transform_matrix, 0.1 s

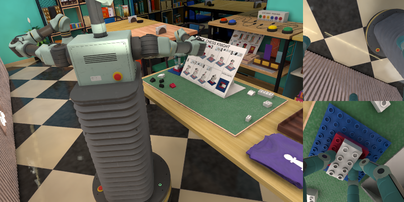R 536 -421 55, 3 2 -100, -77 -64 -3, 17, tips 0 -39 146, 4 2 146, -5 2 146. L 343 296 251, 0 0 -100, 0 -100 0, 142, tips 0 82 147, 71 -41 147, -71 -41 147. Base. Camera -985 -262 702, 85 5 -52, 0 -100 -10
right matrix: 0.635 -0.772 0.030 0.536 -0.772 -0.635 0.018 -0.421 0.005 -0.035 -0.999 0.055; gripper: 0.017; thumb: 0.000 -0.039 0.146; index: 0.004 0.002 0.146; middle: -0.005 0.002 0.146
left matrix: 1.000 0.000 -0.001 0.343 0.000 -1.000 -0.002 0.296 -0.001 0.002 -1.000 0.251; gripper: 0.142; thumb: 0.000 0.082 0.147; index: 0.071 -0.041 0.147; middle: -0.071 -0.041 0.147
base: 0.000 0.000 0.000

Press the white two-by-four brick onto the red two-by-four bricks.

right matrix: 0.634 -0.773 0.027 0.538 -0.773 -0.634 0.013 -0.422 0.007 -0.030 -1.000 0.051; gripper: 0.033; thumb: 0.000 -0.012 0.137; index: -0.028 -0.016 0.117; middle: 0.027 -0.015 0.117
left matrix: 1.000 0.000 -0.003 0.344 0.000 -1.000 -0.002 0.295 -0.003 0.002 -1.000 0.252
